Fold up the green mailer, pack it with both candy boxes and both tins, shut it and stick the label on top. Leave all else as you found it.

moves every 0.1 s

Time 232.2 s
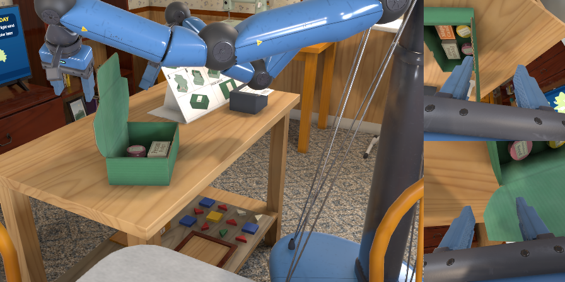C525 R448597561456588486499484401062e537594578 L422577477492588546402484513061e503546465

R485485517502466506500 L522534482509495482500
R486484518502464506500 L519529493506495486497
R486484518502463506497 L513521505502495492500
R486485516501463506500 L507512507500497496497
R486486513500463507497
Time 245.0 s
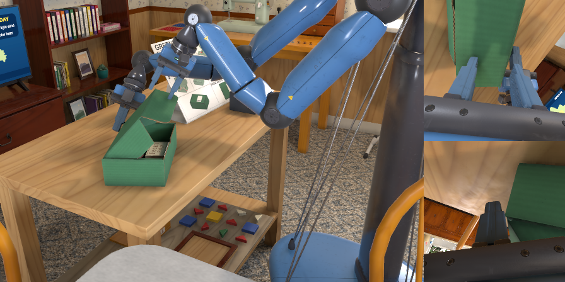C525 R426628546465577446592538494000e526584583 L463594536452588504412452506049e542597506

hold
hold
L501510499500500499500
L503519499499500497500
L503523498499499497500
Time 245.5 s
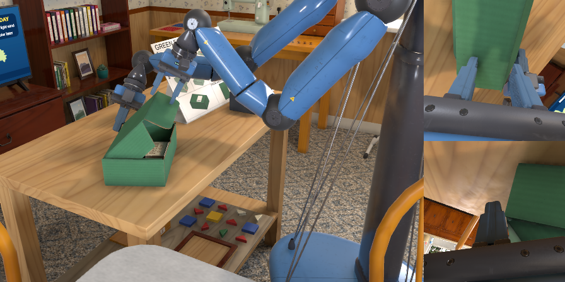C525 R426628546465577446592538494000e526584583 L464599536455589503411455507049e544598506

L500523499500499498500
L493521499501500500500
L487518500501500503500
R502503499 L488517500501499508500
L493516500501499512500
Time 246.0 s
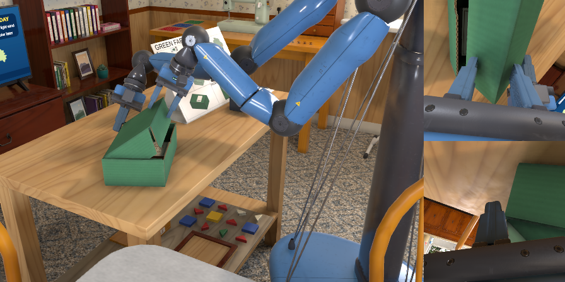C525 R426628545465577446592538494000e526584583 L461609536451587503413451506049e548601503

L499516499501500514500
L502515499501500513521
L504513499501500508500
L505510499501500502500
L506506499500500494500
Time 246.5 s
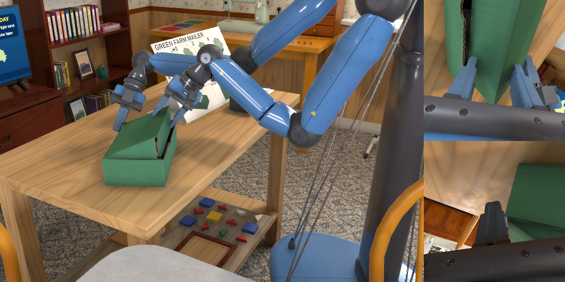C525 R426628545465577446592538494000e526584583 L463616536440580504420440505057e559607499

L506502499499500487500
L506500499499500484500
L508501499499500483500
L510504499498500484500
L511509499498500485500
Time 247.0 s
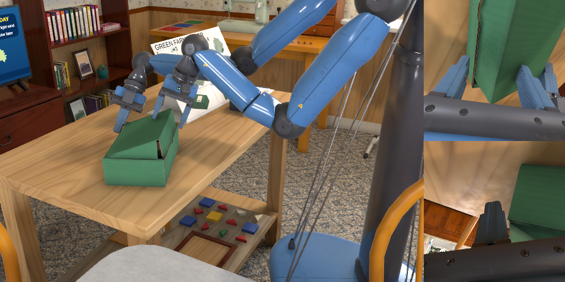C525 R426629545466577446593537494000e526584583 L468617536466594502406466507070e550603502

L509515499499500489500
L506520499500499493500
L504521499
L502518500500500499500
L501511500
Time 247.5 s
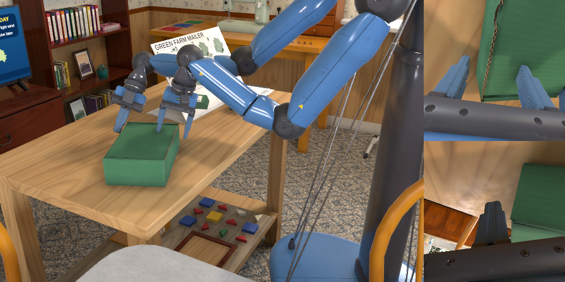C525 R426628545465577446593537494000e526584583 L470626536474596502404474506070e549603502

hold
hold
hold
R494487505 L501491500
R490473511500500502500 L501479500
R499466515501499508500 L499471501502500503500
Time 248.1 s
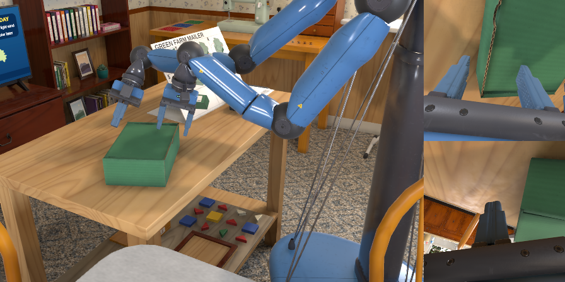C525 R424623547464577446592538494000e525582584 L470622536474597502404474506070e548602502

R513468515501498514500 L498470501503500506500
R526478512502497520500 L497481502504499504500
R535488509503497525500 L496494505504498502500
R540494508503497528500 L495502505504498500500
R546494514503497532500 L497502503
